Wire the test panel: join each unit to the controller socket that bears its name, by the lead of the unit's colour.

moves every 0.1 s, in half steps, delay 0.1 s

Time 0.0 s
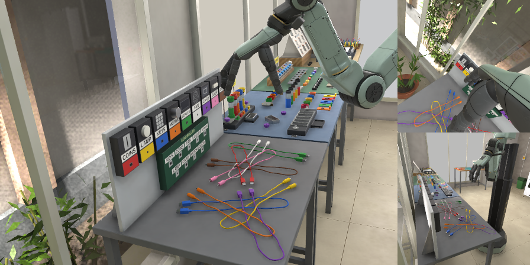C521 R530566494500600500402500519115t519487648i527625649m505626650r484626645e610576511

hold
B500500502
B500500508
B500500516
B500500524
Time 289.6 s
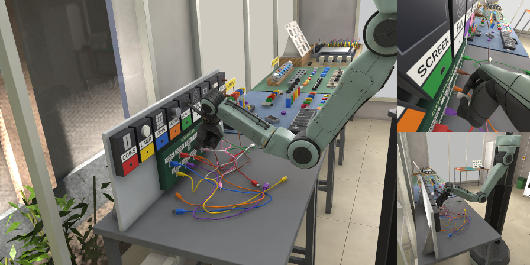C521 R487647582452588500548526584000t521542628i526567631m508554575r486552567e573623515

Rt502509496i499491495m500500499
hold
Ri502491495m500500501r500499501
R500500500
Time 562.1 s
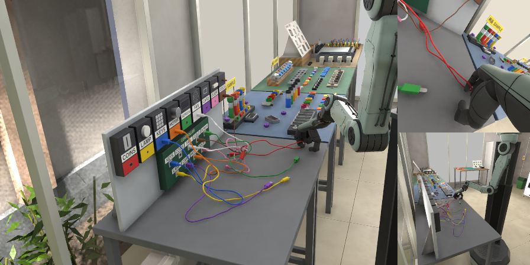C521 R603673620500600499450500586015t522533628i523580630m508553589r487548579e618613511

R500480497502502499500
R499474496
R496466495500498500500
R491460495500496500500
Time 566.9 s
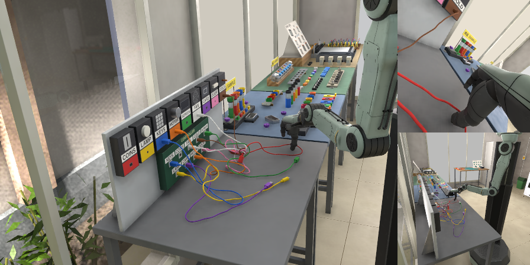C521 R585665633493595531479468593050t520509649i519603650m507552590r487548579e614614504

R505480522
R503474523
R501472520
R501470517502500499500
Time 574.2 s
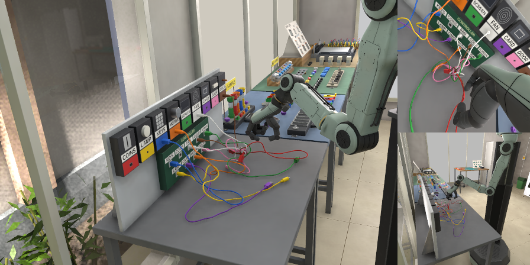C521 R549647593503599511406499534018t522530629i523582631m508552590r487548580e610614506

R438500456522484523500t500497500i500499500m500501500
R442514467519486520500t500501500i500499500m500501500
R446520472517488517500m500500501
R451520475514490514500t500504500m500499500
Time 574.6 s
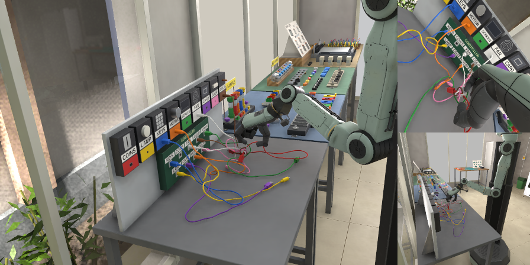C521 R535649586487596525404481522018t522530629i523580630m508553590r487548579e614615496

R463518481510494512500t500502499i500497499m500499499
R477512488506496508500t500500499i500499500m500500499
R489506493t500500499i500499500
Rt500501500i500501500m500500501
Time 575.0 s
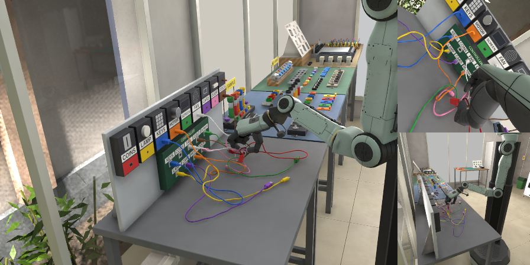C521 R529651583481593530405475517015t522531628i523579630m508552589r487548579e615615493

Ri500501500m500500501
hold
R500500500501498502500
R502502499505494503500
R505506496511486507500
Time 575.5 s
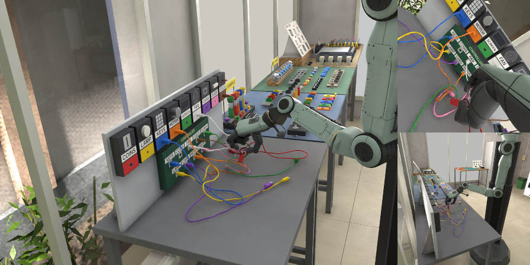C521 R529651583480593530405474516014t522533628i523580630m508552590r487548579e615615493

R509510492519476510500
R512512493524472514500
R512512490524470517500
R512512490521468519500
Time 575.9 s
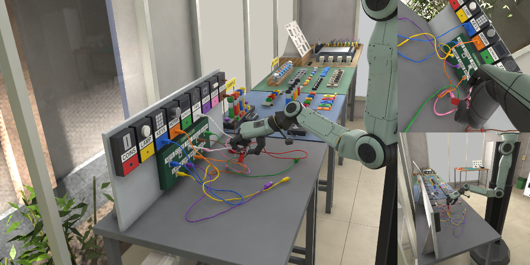C521 R531653582468587538406466497014t522533628i523580630m508552590r487548579e617615490

R512514493521470519500
R507516496519472520500
R504518499515474521500
R498518510510482515500
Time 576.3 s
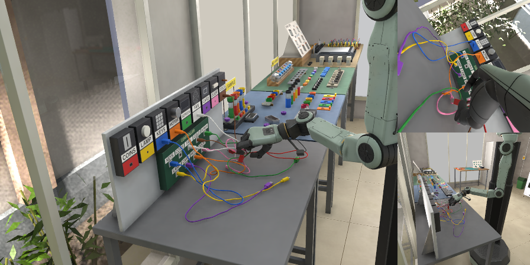C521 R532656580444572541417454468014t522533628i523580630m508552590r487548579e616615492

R487520519505490506500
R482516522
R484514521
R486512517
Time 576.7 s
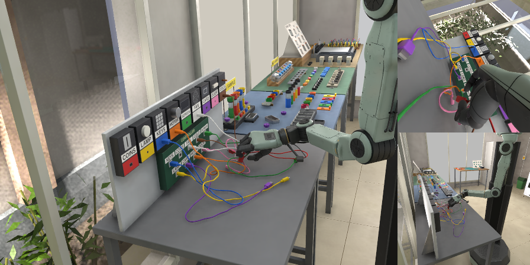C521 R530659584437567539422451460014t522533628i523580630m508552590r487548579e614615498

R486508514
R490504510
R495502507r500500501
R498502504
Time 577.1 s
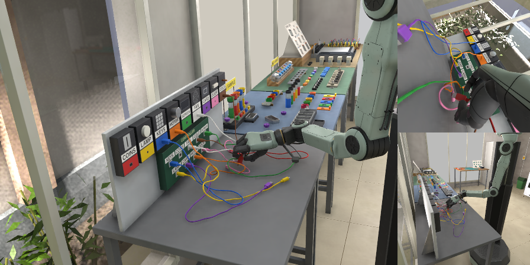C521 R527661587438568539422451461014t522533628i523580630m508552590r487548579e613614502

hold
hold
R499500498504504502500
R499502498510508502500
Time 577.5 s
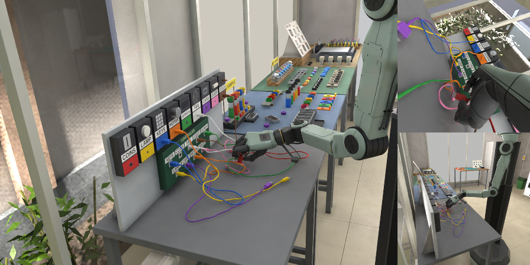C521 R526661588438568539422451461014t522533628i523580630m508552590r487548580e613614503

R500502497516514500500
R500500497520518502500
R499502496517516502500
R500502497511512501500
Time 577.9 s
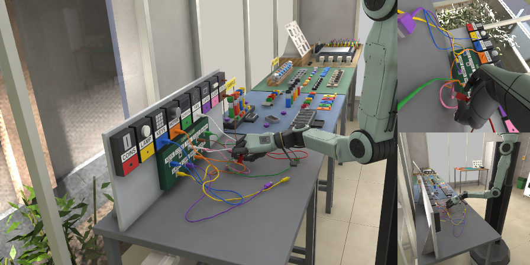C521 R526661588441562552419454463014t522533628i523580630m508552590r487548580e615615496

hold
R500500500503502500500
hold
hold
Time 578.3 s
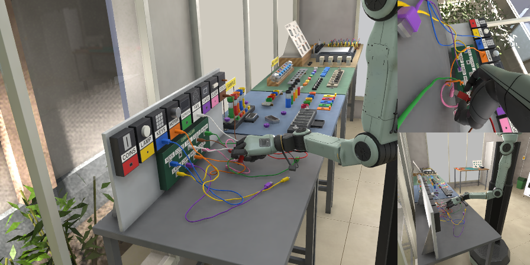C521 R526661588444559559417456465014t522533628i523580630m508552590r487548580e616615492

R500500503500496503500t500501500i500499500
R498500507498492504500t500505500i500495500
hold
Ri500495500
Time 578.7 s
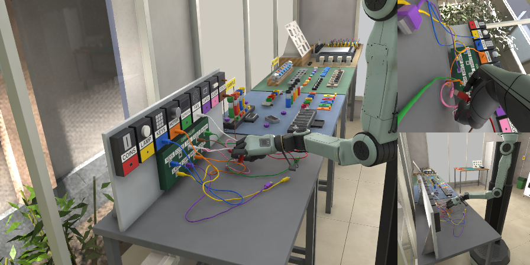C521 R526661589441558556419454463010t522535628i523577630m508552590r487548580e615615495

Ri500495500
Ri501495500
Rt500498500i500499500
Rt501506498i501493497m500500498r500500498
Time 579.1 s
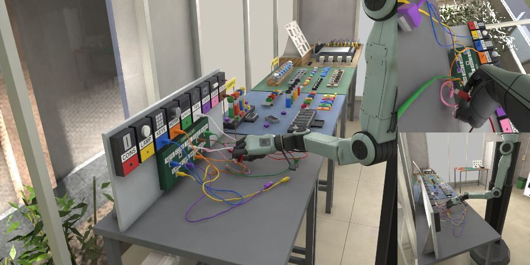C521 R526661588441558556419454463006t522537629i524572631m508552590r487548580e615615495

Rt502514494i503487493m500499496r500500496
Rt502518492i503484491
Rt502517492i503484491m500500496r500500496
Rt502516493m500500496r500500497
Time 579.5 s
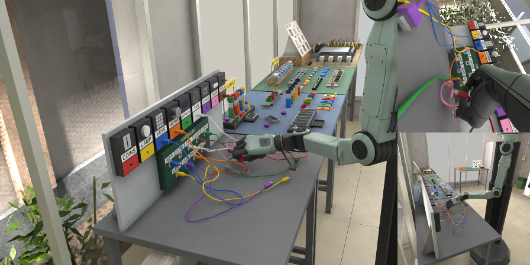C521 R526661589441558556419454463002t522540627i524570630m508552586r487549576e615615495

Rt502516493m500500496r500500497
Rt502517492i503483490m500500496r500500497
Rm500500496r500501497
Rm500500496r500501497
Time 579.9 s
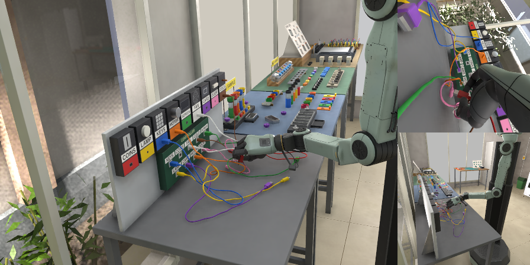C521 R526661589441558556419454463001t522541627i528570631m508552581r487549572e615615495

hold
Ri498483490m500501497r500501497
hold
R499498498499500498500
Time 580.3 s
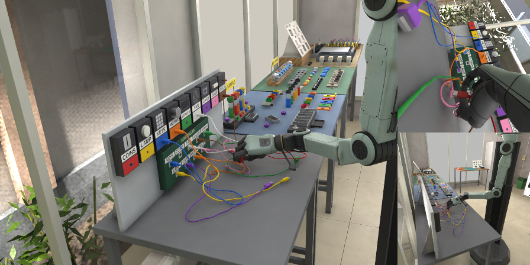C521 R526661588441558556419454463001t521541627i528570631m508552577r487550569e615615495

R498496494497502497500t504517492m500501499r500501499
R494492487495502494500
R492488481491504489500
R492486478489506486500
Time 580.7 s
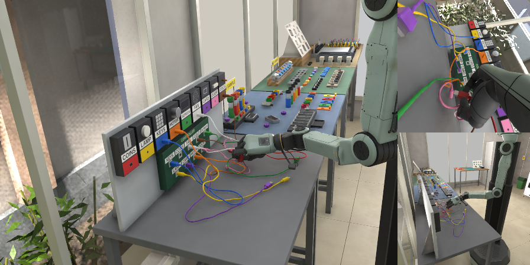C521 R525660587444562555417456465002t521541627i524570631m508554576r487551567e616615492

R492484475487508487500
R494484477486510486500
R497484477483510486500
R495482478482510484500
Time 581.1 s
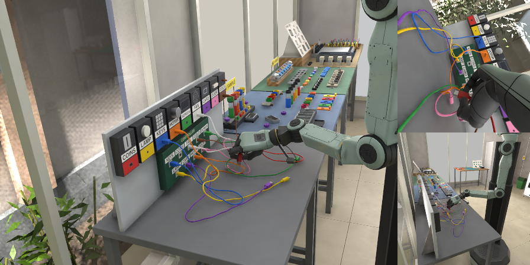C521 R524657581455573551411463476002t521541627i524570631m508554575r487551567e618615488

R495484478480510485500
R497486477479510487500
R497486477479510487500
R497488477477510488500
